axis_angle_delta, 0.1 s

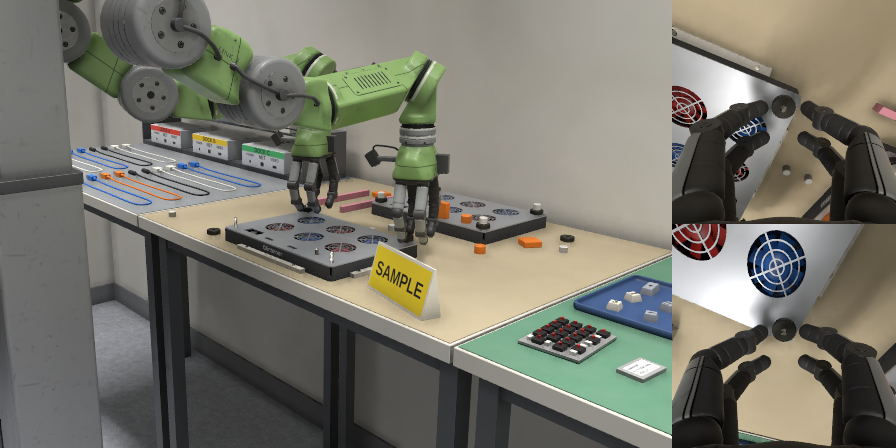R 475 -213 48, 1 -2 -100, 89 45 0, 31, tips 19 -23 146, 18 23 147, -18 23 146, -18 -23 147. L 476 56 48, 1 -2 -100, 94 35 0, 32, tips 19 24 147, 18 -24 146, -18 -23 146, -18 24 146. Base. Camera -424 -1016 382, 64 72 -26, 75 -66 1

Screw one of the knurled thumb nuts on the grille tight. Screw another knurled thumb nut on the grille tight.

right position: 0.7 0.6 -0.1; rotation: 0.00 0.00 1.00 29.5; gripper: 3.1; thumb: 0.0 0.0 0.1; index: 0.0 0.1 0.0; middle: 0.0 0.0 0.0; ring: 0.0 0.0 0.0
left position: 0.7 0.5 -0.1; rotation: 0.00 0.00 1.00 29.0; gripper: 3.2; thumb: 0.0 0.1 0.0; index: 0.0 0.0 0.0; middle: 0.0 0.0 0.0; ring: 0.0 0.0 0.0
base: 0.0 0.0 0.0
